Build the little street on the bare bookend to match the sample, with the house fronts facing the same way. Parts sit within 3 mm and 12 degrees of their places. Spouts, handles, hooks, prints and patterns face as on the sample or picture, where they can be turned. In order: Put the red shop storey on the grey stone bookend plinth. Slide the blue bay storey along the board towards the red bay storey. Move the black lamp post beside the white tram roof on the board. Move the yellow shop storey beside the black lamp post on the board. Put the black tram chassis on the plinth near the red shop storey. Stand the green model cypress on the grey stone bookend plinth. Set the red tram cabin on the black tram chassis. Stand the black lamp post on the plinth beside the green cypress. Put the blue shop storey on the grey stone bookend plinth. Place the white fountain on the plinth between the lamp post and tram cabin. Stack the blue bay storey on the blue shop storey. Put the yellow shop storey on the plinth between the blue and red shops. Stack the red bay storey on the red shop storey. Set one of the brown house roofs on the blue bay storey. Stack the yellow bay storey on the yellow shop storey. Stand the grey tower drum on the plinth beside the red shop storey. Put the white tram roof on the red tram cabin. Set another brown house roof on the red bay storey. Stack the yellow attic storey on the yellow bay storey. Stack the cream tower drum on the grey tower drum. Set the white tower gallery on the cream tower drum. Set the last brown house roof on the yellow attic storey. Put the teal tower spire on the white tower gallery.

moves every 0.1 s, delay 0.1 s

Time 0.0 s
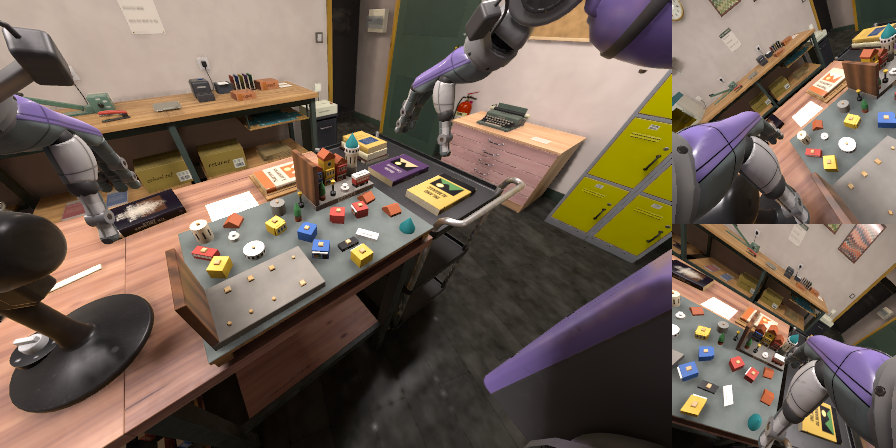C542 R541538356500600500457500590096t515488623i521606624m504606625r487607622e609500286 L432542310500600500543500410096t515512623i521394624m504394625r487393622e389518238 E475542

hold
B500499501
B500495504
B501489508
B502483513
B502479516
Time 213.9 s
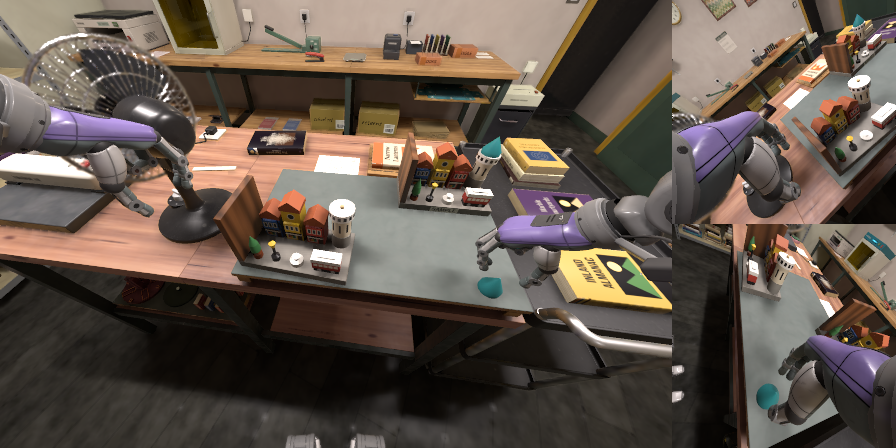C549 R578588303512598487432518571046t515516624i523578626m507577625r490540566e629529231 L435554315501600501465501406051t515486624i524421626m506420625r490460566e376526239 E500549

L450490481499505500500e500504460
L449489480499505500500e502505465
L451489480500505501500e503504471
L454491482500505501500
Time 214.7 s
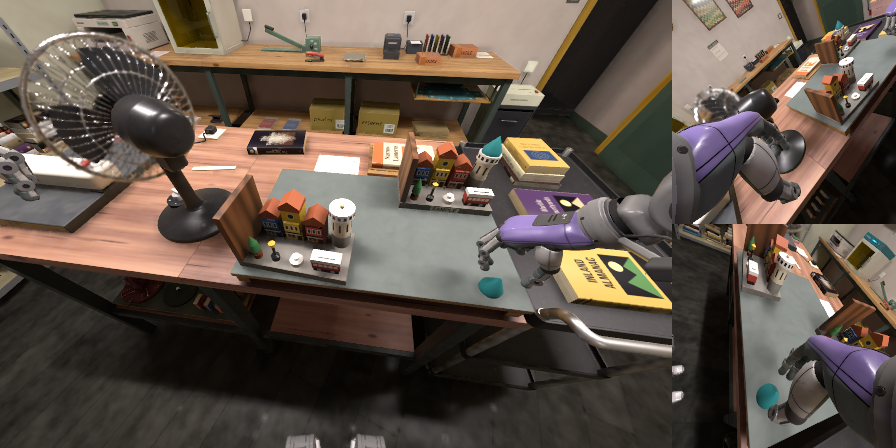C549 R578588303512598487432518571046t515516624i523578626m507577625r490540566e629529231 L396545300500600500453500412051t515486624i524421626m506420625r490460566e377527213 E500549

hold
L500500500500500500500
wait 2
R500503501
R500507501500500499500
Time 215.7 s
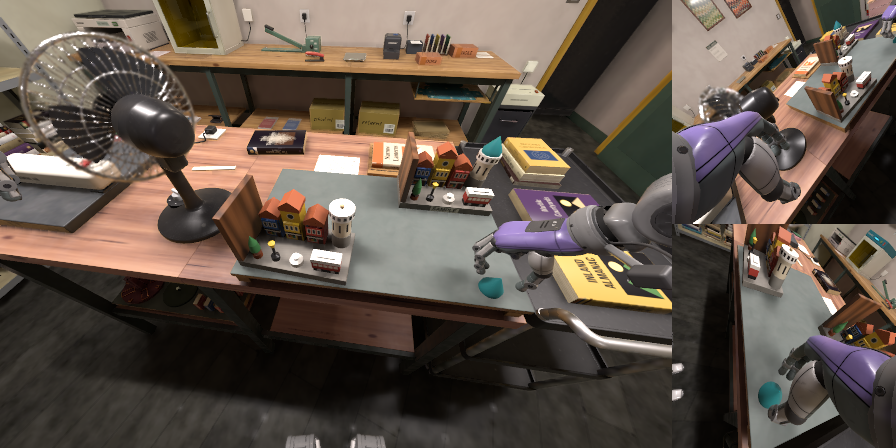C549 R578592303513598487432518571046t515516624i523578626m507577625r490540566e628529232 L394544299500600500452500412051t515486624i524421626m506420625r490460566e377527213 E500549

R500513500
R500510500t500503500i500497500m500497500
R500506500t500505500i500495500m500495500
R500503500i500495500
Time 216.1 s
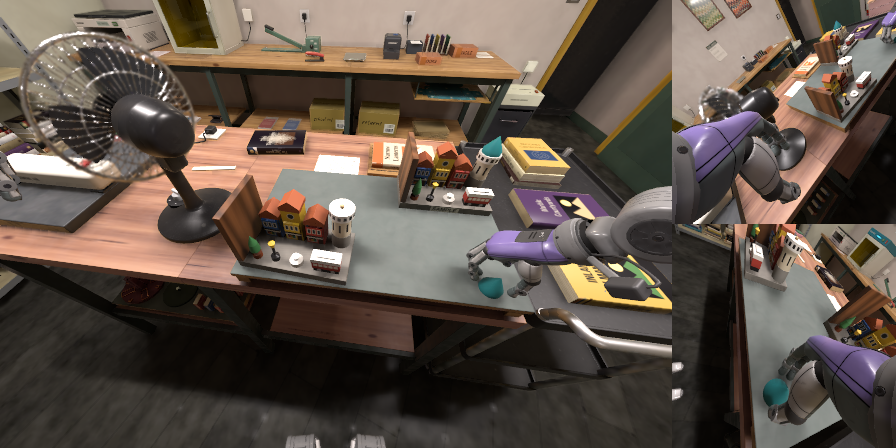C549 R578598303513598487432518571043t515517624i523576626m507576625r490540566e628530233 L394544299500600500452500412051t515486624i524421626m506420625r490460566e377527213 E500549

R500501500t500504500i500495500m500495500
Rt500504500i500495500m500495500
Rt500504500i500494500m500495500
Rt500501500i500494500m500495500
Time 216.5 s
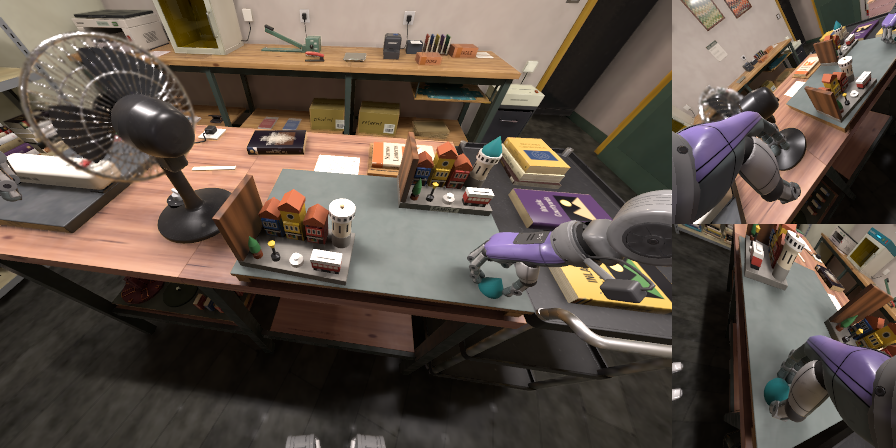C549 R578599303513598487432518571033t515522624i523570626m507570625r490540566e628530233 L394544299500600500452500412051t515486624i524421626m506420625r490460566e377527213 E500549

Rt500502500i500499500m500499500
Rt500508498i500498499m500499499r500500499
Rt501510498r500500497
Rt501510498i500496499m500496499
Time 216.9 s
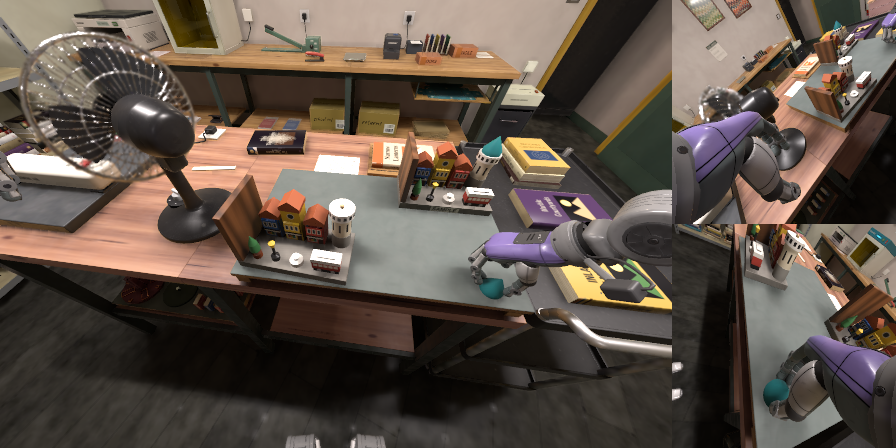C549 R578599303513598487432518571030t515523624i524568626m507568625r490540565e628530233 L394544299500600500452500412051t515486624i524421626m506420625r490460566e377527213 E500549

R500499500t501508499i499495499r500500497
R500497500r500501497
R500496500
R499495501r500501498
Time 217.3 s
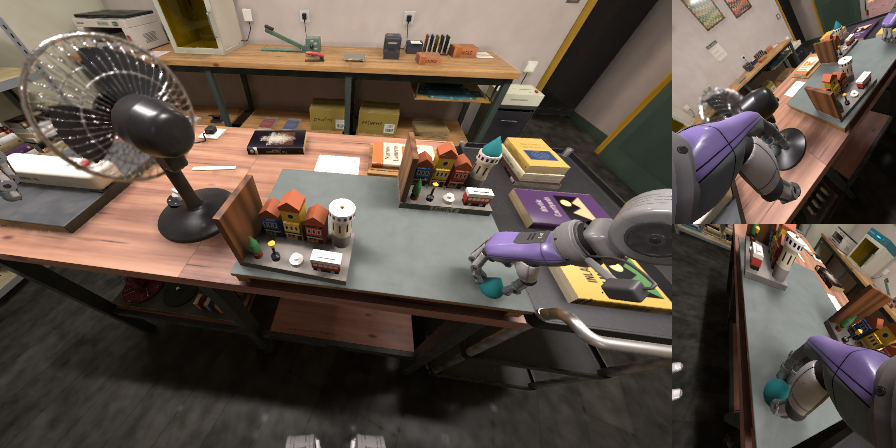C549 R578598303513598487432518571028t515524624i524567625m507568625r490540562e628530233 L394544299500600500452500412051t515486624i524421626m506420625r490460566e377527213 E500549

R494492502500501500500t500508498i500496499m499494498
R487487505500502500500
R476482509500504500500
R465479513500506500500t501510498i499495499m500493498r500501498
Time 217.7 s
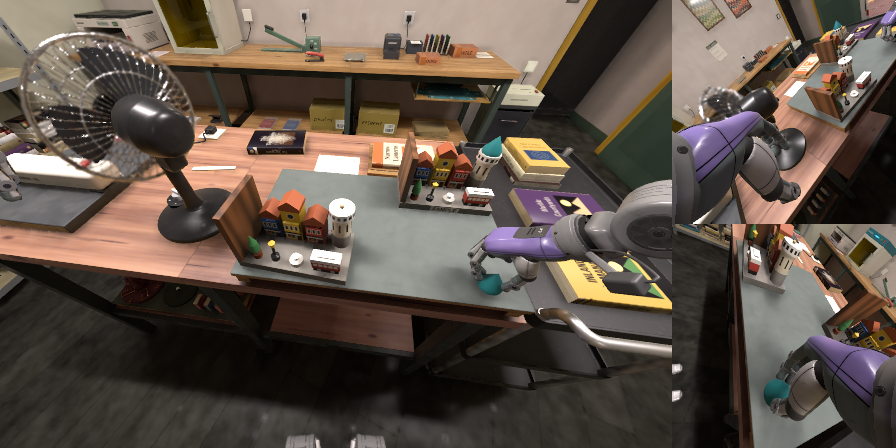C549 R574594304513598487434518573027t515525624i524566625m506568626r490541560e628530237 L394544299500600500452500412051t515486624i524421626m506420625r490460566e377527213 E500549

R456477516500508500500
R452475518500508500500t501511498r500501498e489496550
R451473519500508500500e484491554
R450472518500508500500e479488556
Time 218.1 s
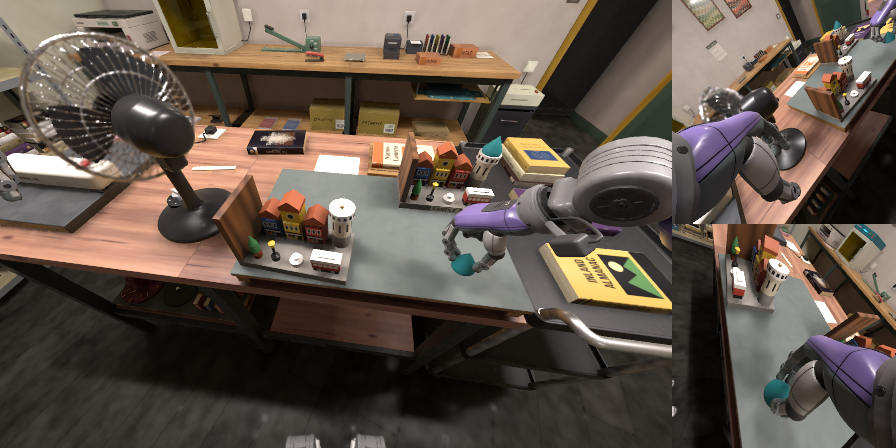C549 R559586310511598485441518578027t515525624i523566625m506568626r490542558e626530251 L394544299500600500452500412051t515486624i524421626m506420625r490460566e377527213 E500549

R451473518500509501500m500492497r500501499
R451472518500509501500
R450472518501509500500
R449475518500508500500
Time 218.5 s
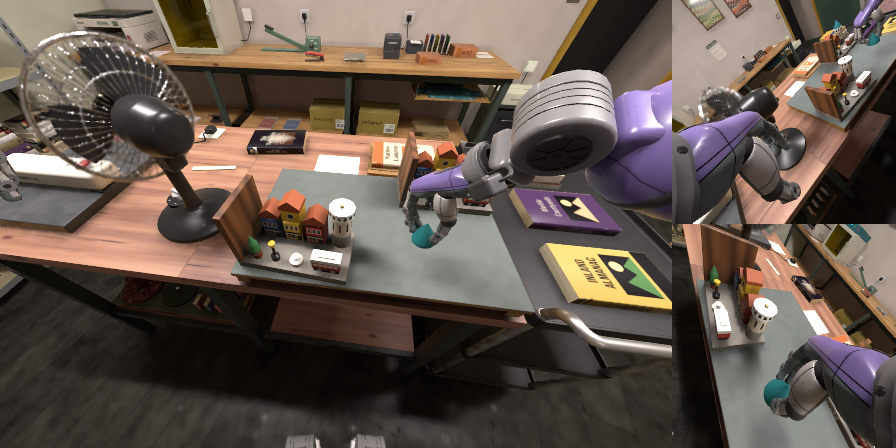C549 R539574317509598484451518585027t515525624i523566625m506568626r490543557e615525273 L394544299500600500452500412051t515486624i524421626m506420625r490460566e377527213 E500549

R450479518500508500500e458484542
R452484517500508500500e456483536
R454490516501508500500
R458497515501507500500
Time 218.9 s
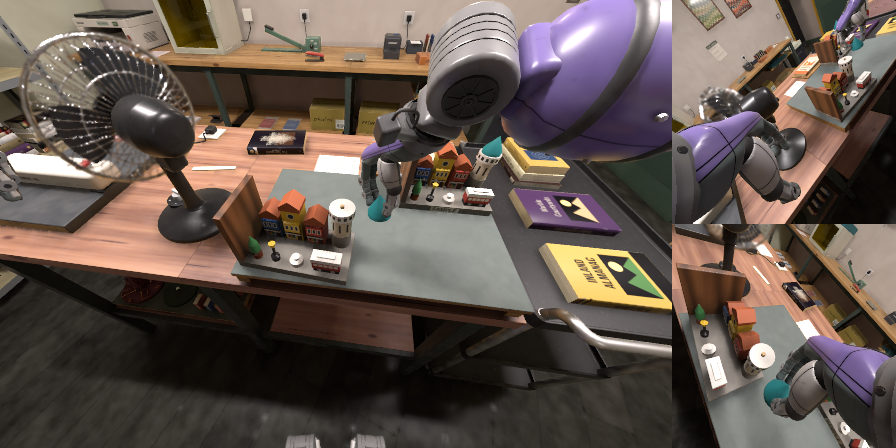C549 R516565326507598483463519591027t515525624i523566625m506568626r490544556e593517294 L394544299500600500452500412051t515486624i524421626m506420625r490460566e377527213 E500549

R470502511501505501500
R481505507500503501500
R492504503500502500500
R498502501
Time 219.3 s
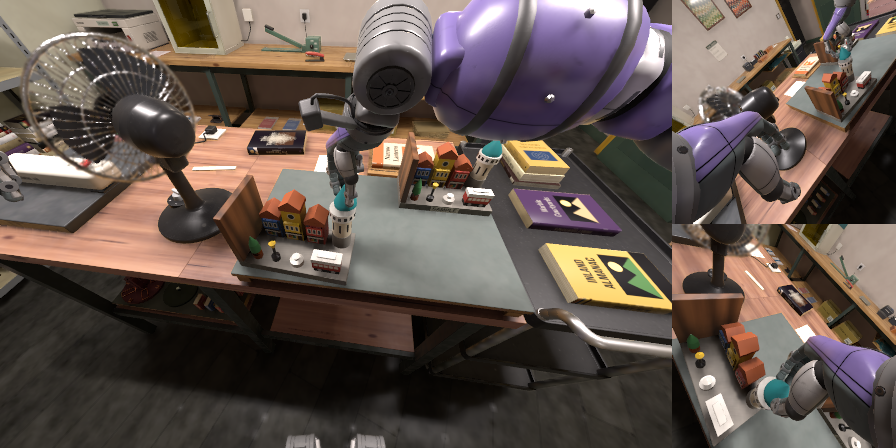C549 R505565329506598483468518593027t515525624i523566625m506568626r490544556e584517299 L394544299500600500452500412051t515486624i524421626m506420625r490460566e377527213 E500549

hold
hold
R501500499502500503500
R501500499504500505500
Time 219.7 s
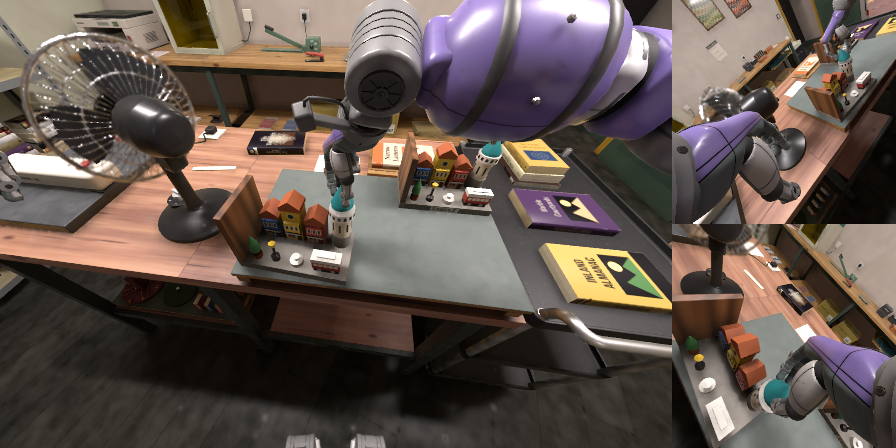C549 R504566330506598483469518593027t515525624i523566625m506568626r490544556e583517300 L394544299500600500452500412051t515486624i524421626m506420625r490460566e377527213 E500549

R502500498504500505500
R502500498504500505500
R501501499
R500503500
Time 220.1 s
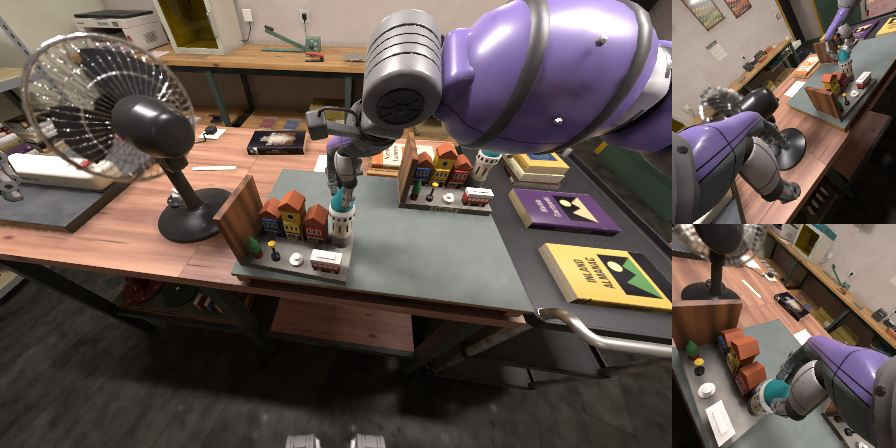C549 R504566329499599489468510594027t515525624i523566625m506568626r490544556e587519298 L394544299500600500452500412051t515486624i524421626m506420625r490460566e377527213 E500549

R499505500
R500507500
R500509500
R500512500
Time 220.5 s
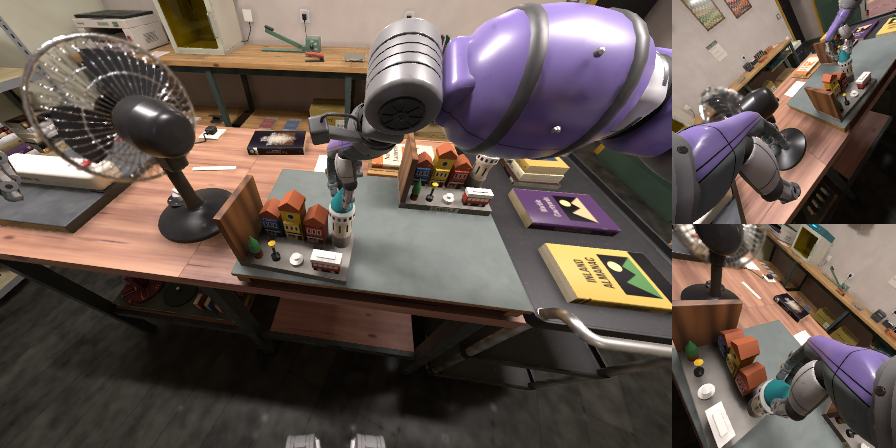C549 R504567330498599489468509594027t515524624i523565625m506568625r490544556e588520298 L394544299500600500452500412051t515486624i524421626m506420625r490460566e377527213 E500549

R500514500
R501515500i500495499m500494498r500500499
R501515499
hold
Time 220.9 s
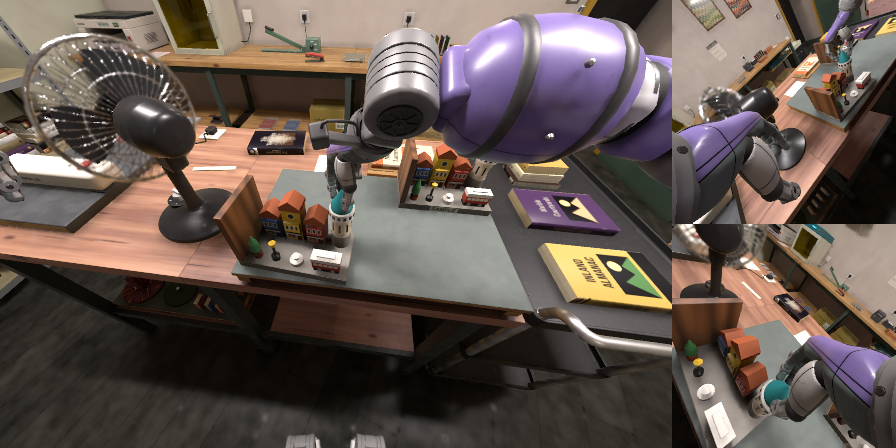C549 R504568330498599490468509594027t515523624i524564625m506567625r490544556e588521298 L394544299500600500452500412051t515486624i524421626m506420625r490460566e377527214 E500549

Rt501509499i500499500m500497500r500499501
hold
R501511499t501507499m500498500r500499502
R501507499t500503500i500499500m500499500r500501500e500499500
R501502499t500499500i500501500m500501500r500501499e500496500
R501501499
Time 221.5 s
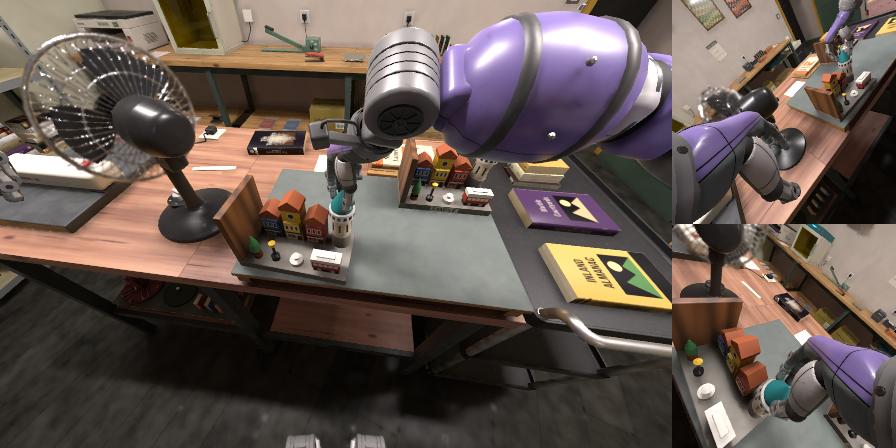C549 R504568330498599489468509594028t515522624i524564625m506567625r490543557e588521298 L394544299500600500452500412051t515486624i524421626m506420625r490460566e377527213 E500549

Rt500498500i500502500m500502500
Rt500498500i500503500m500503500
R500500500t500494500i500508500m500507500r500499501
Rt500496500i500511500m500507500r500498505
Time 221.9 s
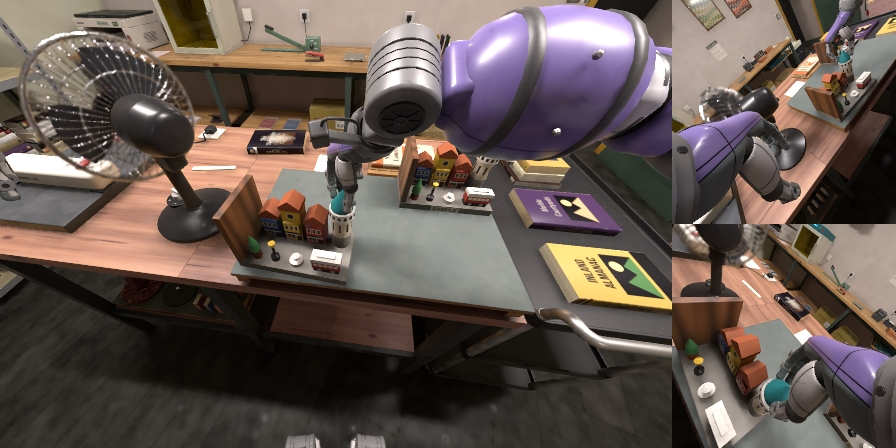C549 R504568329498599489468510594036t515519624i524569625m506571625r490543556e588520297 L394544299500600500452500412051t515486624i524421626m506420625r490460566e377527213 E500549

R500498500t500501500i500506500m500503500r500497506
R500497500t500497500i500507500m500506500r500498506
R500494500t500491500i500510500m500510500r500499505
R500491500t500485500i500514500m500515500
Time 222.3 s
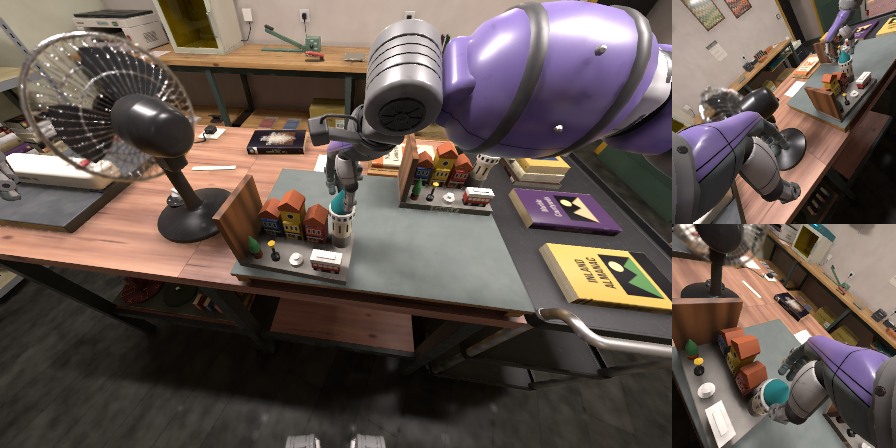C549 R504567329498599489468510594047t515516624i524578625m506578625r490540563e588519297 L394544299500600500452500412051t515486624i524421626m506420625r490460566e377527213 E500549

R501489500t500488500i500511500m500512500
R506487501501498500500r500500501
R513486501501497500500
R526485502502494500500
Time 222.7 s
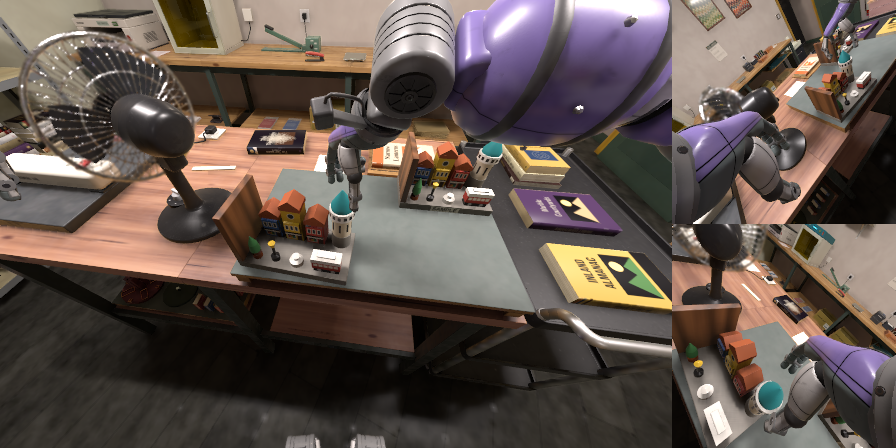C549 R507561329499599490466509594074t514502624i524591625m506592625r490540566e591517296 L394544299500600500452500412051t515486624i524421626m506420625r490460566e377527213 E500549

R536484502503491500500
R543484503504489500500e537498470
R543485502504489500500e536501468
R543486502504490500500e532504468
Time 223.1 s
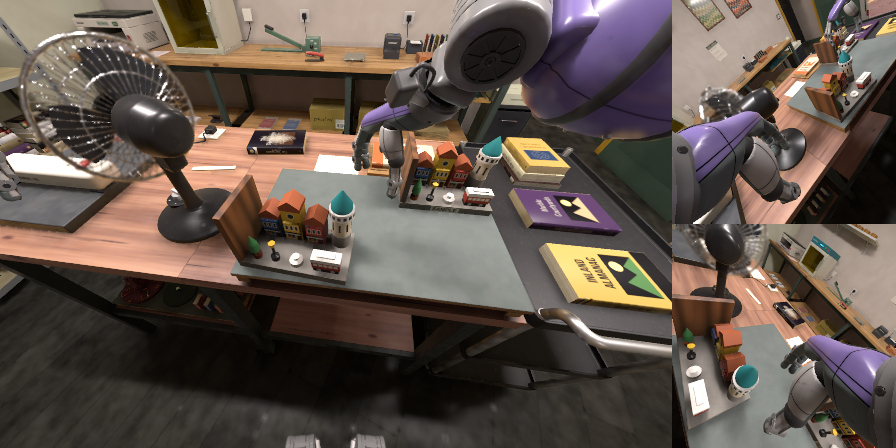C549 R523555331500600495453504588074t514502624i524591625m506592625r490540566e604517285 L394544299500600500452500412051t515486624i524421626m506420625r490460566e377527213 E500549

R541488503504490500500e529507469
R532490503503492500500e520503476
R521492502502495500500
R509494500
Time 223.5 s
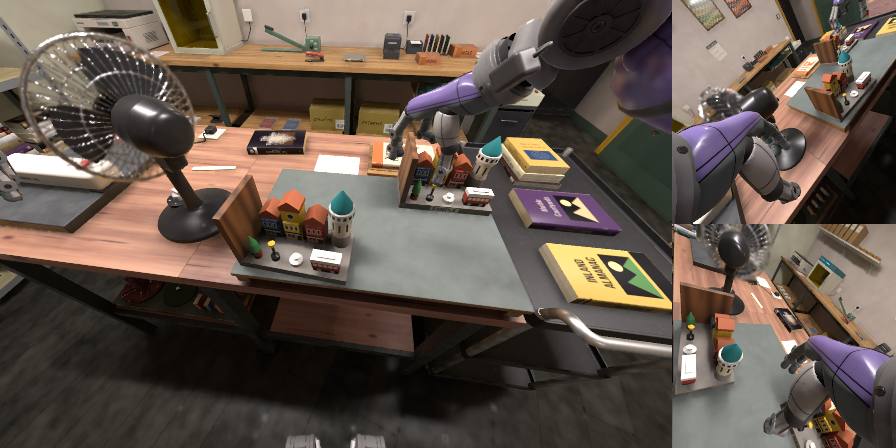C549 R535551332500600499444500583074t514502624i524591625m506592625r490540566e612519276 L394544299500600500452500412051t515486624i524421626m506420625r490460566e377527213 E500549

hold
hold
hold
hold
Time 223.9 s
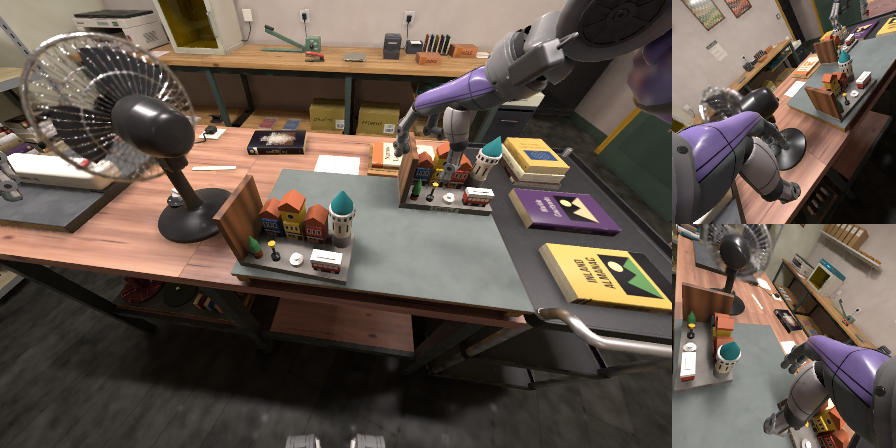C549 R537550332500600500443500582074t514502624i524591625m506592625r490540566e614519274 L394544299500600500452500412051t515486624i524421626m506420625r490460566e377527213 E500549

hold
hold
hold
hold
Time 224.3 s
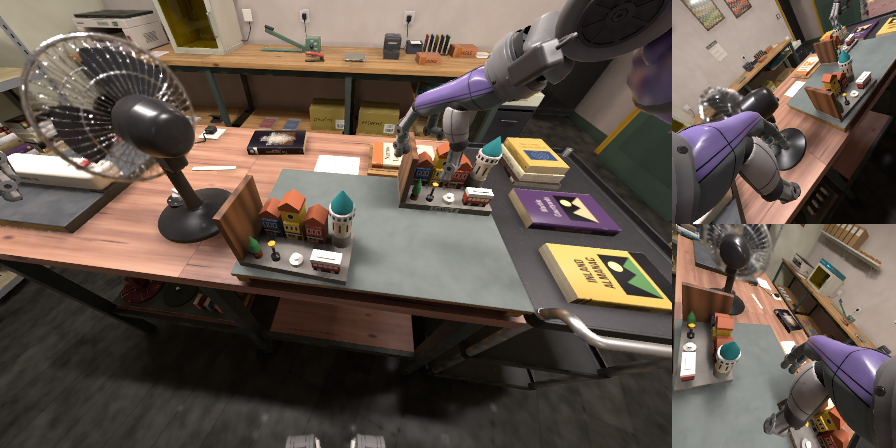C549 R537550332500600500444500583074t514502624i524591625m506592625r490540566e614519274 L394544299500600500452500412051t515486624i524421626m506420625r490460566e377527213 E500549

done
